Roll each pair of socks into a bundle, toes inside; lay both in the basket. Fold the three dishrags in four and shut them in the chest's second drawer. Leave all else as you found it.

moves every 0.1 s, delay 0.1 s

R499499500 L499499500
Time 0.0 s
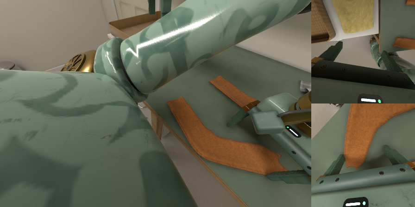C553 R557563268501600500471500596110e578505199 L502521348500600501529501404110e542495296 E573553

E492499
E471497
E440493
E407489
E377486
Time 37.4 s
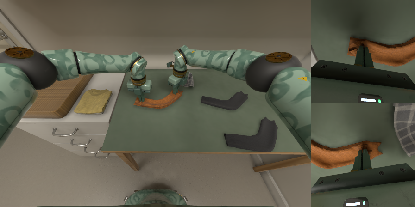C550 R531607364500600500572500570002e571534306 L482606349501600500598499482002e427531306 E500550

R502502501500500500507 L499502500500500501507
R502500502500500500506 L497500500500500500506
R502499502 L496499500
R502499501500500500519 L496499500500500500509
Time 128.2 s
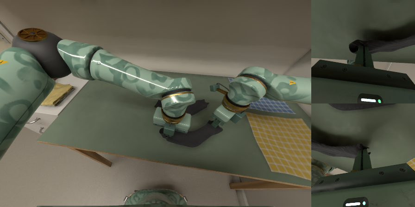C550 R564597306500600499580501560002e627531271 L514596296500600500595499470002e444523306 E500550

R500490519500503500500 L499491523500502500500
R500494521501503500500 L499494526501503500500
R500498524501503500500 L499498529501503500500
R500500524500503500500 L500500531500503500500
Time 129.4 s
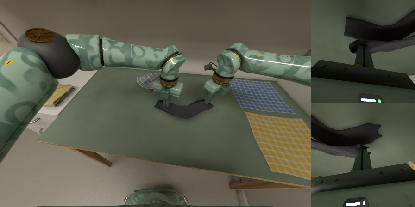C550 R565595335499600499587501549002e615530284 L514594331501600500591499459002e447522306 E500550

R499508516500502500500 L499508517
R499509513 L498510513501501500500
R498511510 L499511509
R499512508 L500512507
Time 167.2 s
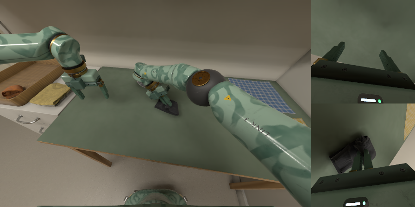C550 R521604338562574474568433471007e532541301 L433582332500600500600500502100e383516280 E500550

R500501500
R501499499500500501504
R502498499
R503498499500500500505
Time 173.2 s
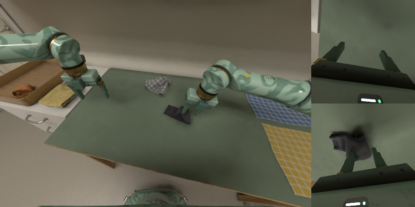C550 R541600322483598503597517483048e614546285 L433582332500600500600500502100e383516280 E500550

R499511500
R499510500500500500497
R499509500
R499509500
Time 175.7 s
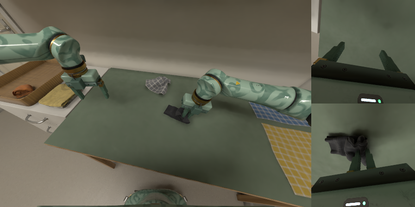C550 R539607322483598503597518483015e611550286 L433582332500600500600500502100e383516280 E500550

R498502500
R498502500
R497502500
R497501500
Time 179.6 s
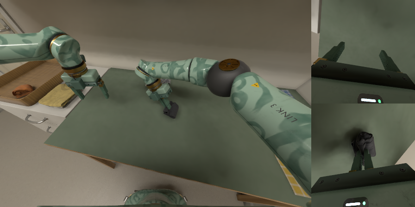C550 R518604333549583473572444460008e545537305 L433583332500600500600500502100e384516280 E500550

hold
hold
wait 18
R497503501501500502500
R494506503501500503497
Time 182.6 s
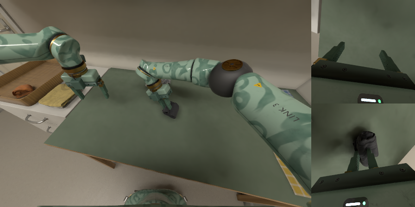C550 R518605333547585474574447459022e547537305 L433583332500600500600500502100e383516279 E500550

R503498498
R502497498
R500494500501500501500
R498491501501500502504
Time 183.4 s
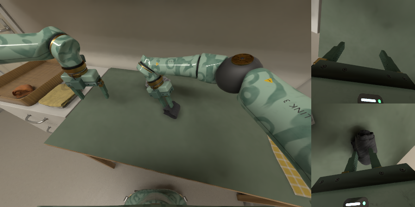C550 R518600334543587476576451458032e551534306 L433583332500600500600500502100e383516280 E500550

R498490500503499507500
R501490498506498510504
R503491498507498512500
R503491498507498513503
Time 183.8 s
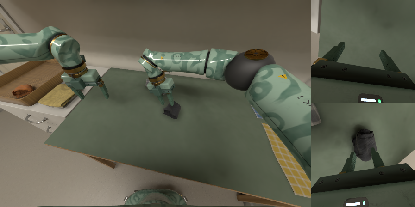C550 R517596334535592481581460457042e558532306 L433583332500600500600500502100e384516279 E500550

R502491497506498513500
R503490497506498513500
R508492495505497511500
R513493494504497509500
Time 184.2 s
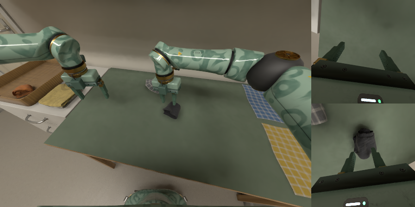C550 R518592333518598491588480456045e573533306 L433583332500600500600500502100e383516279 E500550

R516494493503497507500
R517494493503497507500e530508491
R516495493502497507500
R515495493502497507500
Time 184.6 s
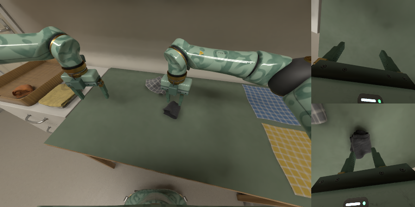C550 R524590330506600498591493460045e586535302 L433583332500600500600500502100e383516279 E500550

R510496495502498504500
hold
hold
R499500500
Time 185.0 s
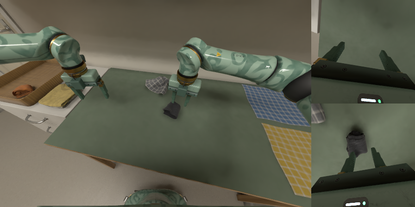C550 R528589329500600500593500462045e594537299 L433582332500600500600500502100e383516280 E500550

R502500499 L503499499
R512498494500499500500 L517500499500502500500
R522496488 L532501500500504500500
R528494486500498500500 L541501500500505500500
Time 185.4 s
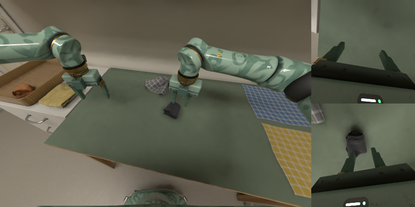C550 R530589328500600500593500463045e596537298 L435583332500600500600500501100e385516281 E500550

R529494485499498500497 L542501500500505500500
R528495485499498500500 L541501499500505500500
R528495485500498500500 L541502499500506500500
R529495485500498500500 L541501500500506500500
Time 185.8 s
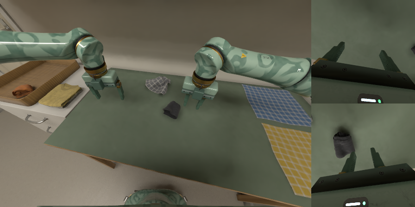C550 R542586322500600500594500465042e607536291 L452583332500600500600500493100e395515290 E500550

R529494485499498500500 L541501500500505499500
R529494485499498499500 L541501500501505499500
R528495485500498499500 L541502500501505500500
R528495485500498500500 L541502499500505500500
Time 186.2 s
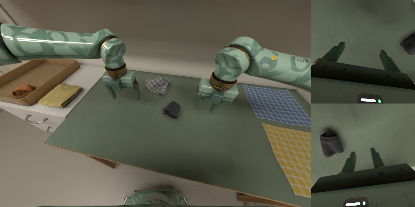C550 R554584316500600500595500468042e617534282 L469584332500600500599500485100e407515297 E500550

R527495486500498500500 L541501500500505500500
R522496487500498500500 L538504500500506499500
R516497489499498500500 L534506500500506499500
R512497490499498500500 L533508500501507499500
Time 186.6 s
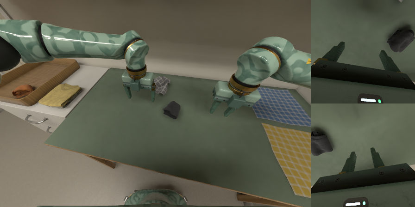C550 R564582310500600500596500471042e626533272 L486586332499600499597500478100e421517303 E500550

R512497490500498499500 L533508500501507500500
R512497489500497499500 L534508499500507500500
R512497489500497500500 L534507499500506500500
R512497490500498500500 L533507500501506499500
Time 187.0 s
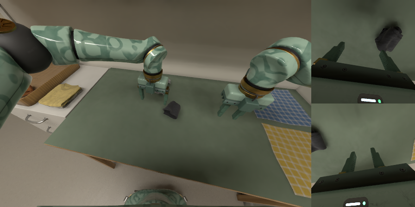C550 R570581306500600500597500475042e629533266 L500589332499600499595500468100e435519305 E500550

R513497490500498500500 L533508500501507499500
R513497490500498500500 L533508500500507499500
R512497490500498500500 L532508500500506500500
R507498493 L523510499501504500500
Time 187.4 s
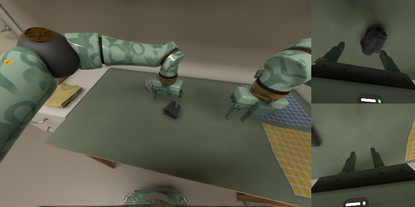C550 R575580301500600500597500478042e633532259 L515593332500600499591500459100e449523305 E500550

L512513498501503500500
L505515499
L504515499
L503515499
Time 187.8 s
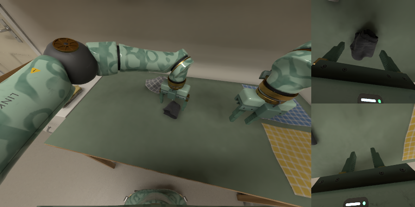C550 R577580300500600500598500479042e634532256 L521598332499600500589500455100e456527305 E500550

L501516499
L500516500
L500515499500500500497
L500511499
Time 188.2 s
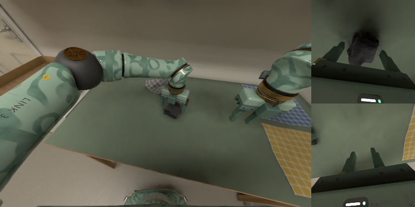C550 R577580300500600500598500479042e634532256 L522605332500600500589500455100e457531305 E500550

L500507499
L499505500
L499504500
hold
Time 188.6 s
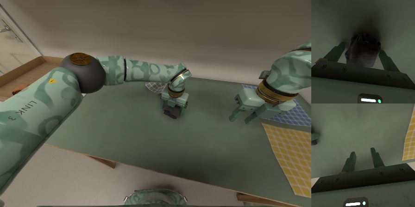C550 R577580300500600500598500479042e634532256 L522609332500600500589500455097e458533305 E500550

hold
hold
L500499500500501499489
L500499500500501499479
hold
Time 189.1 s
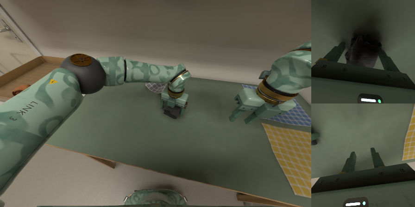C550 R577580300500600500598500479042e634532256 L522609332500600500589500454086e458534305 E500550

hold
hold
L500499499500500500490
hold
hold
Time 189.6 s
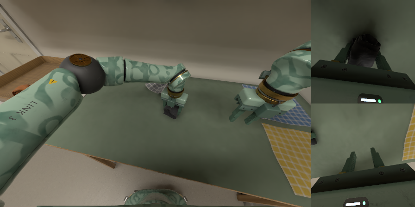C550 R577580300500600500598500479042e634532256 L522609332500600500589500454066e457534305 E500550

L499500500
hold
hold
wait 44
L500499499500500500490
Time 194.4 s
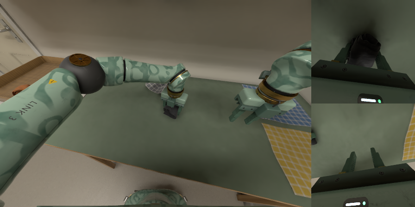C550 R577580300500600500598500479042e634532256 L522609332500600500589500454066e457534305 E500550

hold
hold
L500500500
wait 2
L500499500500500500497
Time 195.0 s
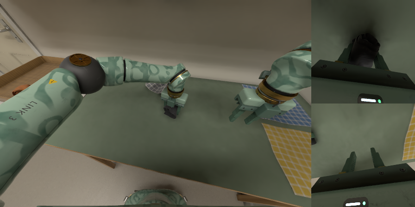C550 R577580300500600500598500479042e634532256 L522609332500600500589500454056e457534305 E500550

L500499500500500500509
hold
hold
L499500499501500500490
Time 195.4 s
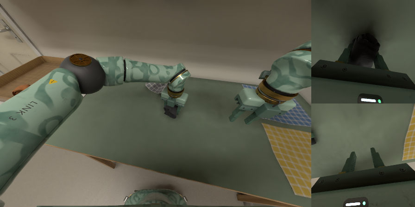C550 R577580300500600500598500479042e634532256 L522609332500600500589499454055e458534305 E500550

hold
L500500500500500500500
hold
hold
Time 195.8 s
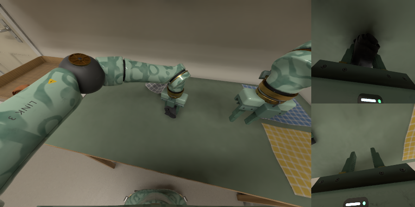C550 R577580300500600500598500479042e634532257 L522609332500600500589500454045e457534305 E500550

hold
L500499499500500500490
hold
hold
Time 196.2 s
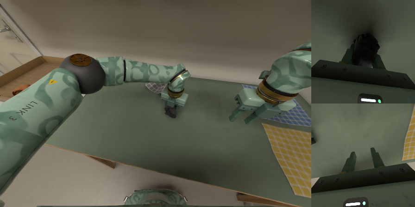C550 R577580300500600500598500479042e634532256 L522609332500600500589500454036e458534305 E500550

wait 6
L499496500
L499492500
L499490500
L499490499500499500500
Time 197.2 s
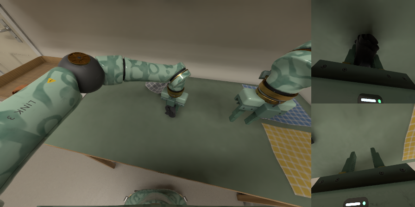C550 R577580300500600500598500479042e634532256 L522607332500600500589500454035e457533305 E500550

L496488499500498500500
L493485499500497500500
L491484499500496500500
L490484498500496500500
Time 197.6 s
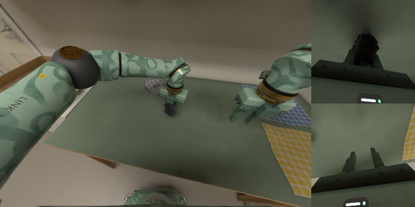C550 R577580300500600500598500479042e634532256 L520603332500600500590500456035e455529305 E500550

L491484498500497500500
L490485498500497500500
L491485498500496500500
L489485499500496500500
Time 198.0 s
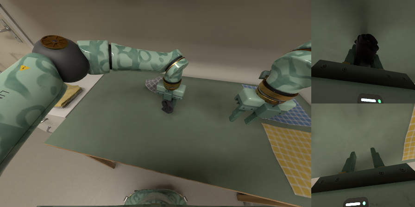C550 R577580300500600500598500479042e634532256 L517596331501600500592500461035e450525306 E500550

L479486499500493501500
L467488500500490501500
L461490500499489500500
L461490500499489500500
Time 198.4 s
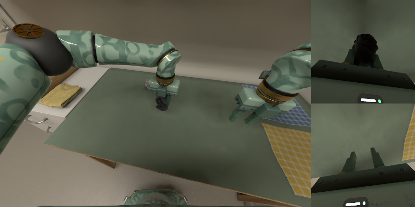C550 R577580300500600500598500479042e634532256 L508591331500600501596500470035e441520306 E500550

L461491500500488500500
L461490500500488501500
L461490500499489501500
L462490500499489500500
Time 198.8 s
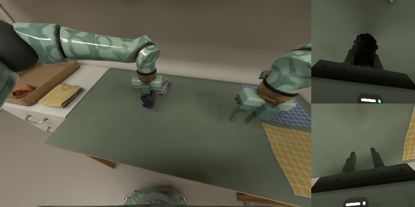C550 R577580300500600500598500479042e634532256 L492587332500600501599500487035e426517304 E500550

L462490500500489500500
L464491500500489501500
L477494500500493501500
hold
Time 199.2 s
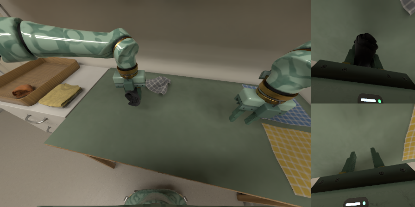C550 R577580300500600500598500479042e634532256 L476583332500600500600500503035e412514299 E500550

hold
L500499500
hold
hold
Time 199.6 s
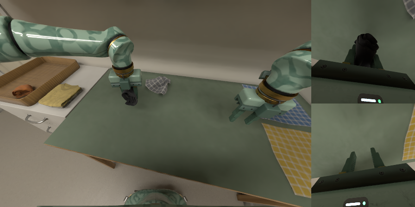C550 R577580300500600500598500479042e634532256 L474583332500600500600500505035e410514298 E500550

hold
hold
hold
L500500499
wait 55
B500501500
B500503500
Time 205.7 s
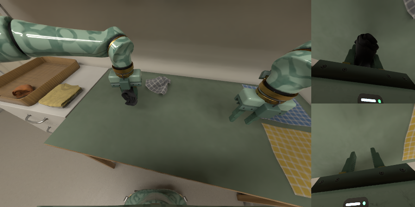C550 R577580300500600500598500479042e634532256 L474583332500600500600500505035e410514298 E500550

B501505500
B501506500
B501507500
B501508500
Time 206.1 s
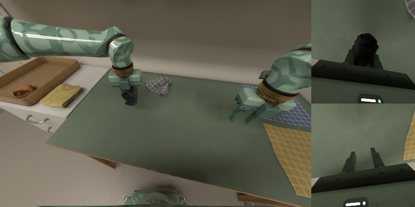C550 R577580300500600500598500479042e634532256 L474583332500600500600500505035e411514298 E500550

B501509500
B502510501
B502511501
B502511500
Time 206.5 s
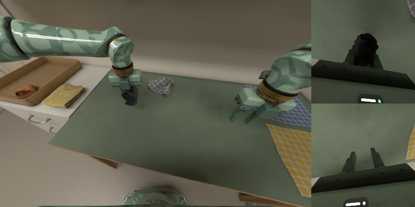C550 R577580300500600500598500479042e634532257 L474583332500600500600500505035e410514298 E500550

B501511500
B501510500
B501510500
B501509500
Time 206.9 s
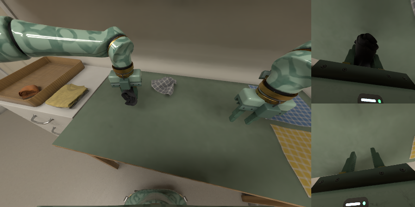C550 R577580300500600500598500479042e634532256 L474583332500600500600500505035e410514298 E500550

B501508500
B501507500
B501507500
B501505500
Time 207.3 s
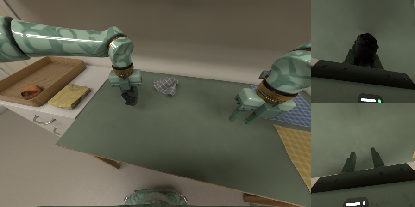C550 R577580300500600500598500479042e634532256 L474583332500600500600500505035e410514298 E500550

B501503500
B501502500
hold
B500501500
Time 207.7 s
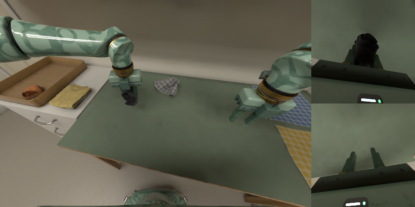C550 R577580300500600500598500479042e634532256 L474583332500600500600500505035e410514298 E500550

B500502501
B500504501
B501506500
B501507500
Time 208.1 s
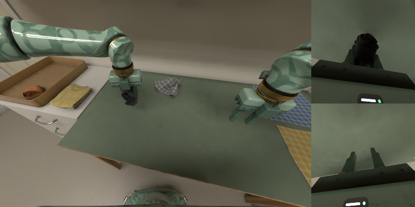C550 R577580300500600500598500479042e634532256 L474583332500600500600500505035e410514298 E500550

B501508500
B501509500
B501510500
B502510500
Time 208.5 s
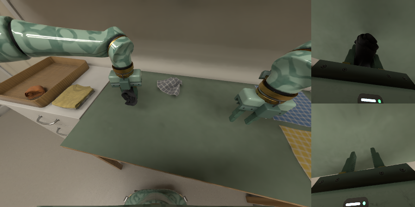C550 R577580300500600500598500479042e634532256 L474583332500600500600500505035e410514298 E500550

B502511500
B502511500
B501510500
B501510501
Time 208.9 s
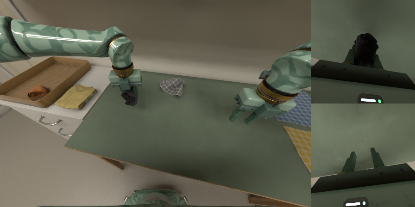C550 R577580300500600500598500479042e634532256 L474583332500600500600500505035e410514298 E500550

B501510501
B501509500
B501507500
B501506500
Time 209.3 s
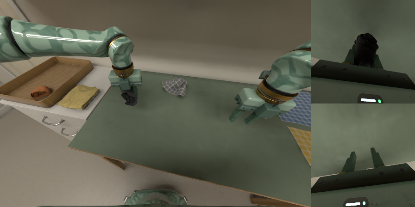C550 R577580300500600500598500479042e634532256 L474583332500600500600500505035e411514298 E500550

B501505500
B501504500
B501503500
hold
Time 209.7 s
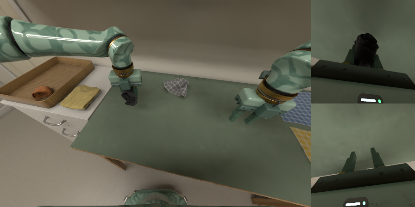C550 R577580300500600500598500479042e634532256 L474583332500600500600500505035e411514298 E500550

hold
B500502500
B500504500
B500506500
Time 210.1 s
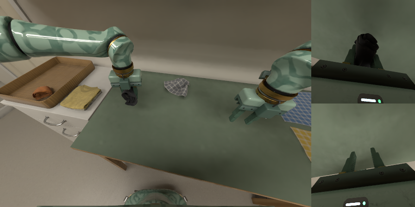C550 R577580300500600500598500479042e633532256 L474583332500600500600500505035e410514298 E500550

B501507501
B501508500
B502508500
B502509500
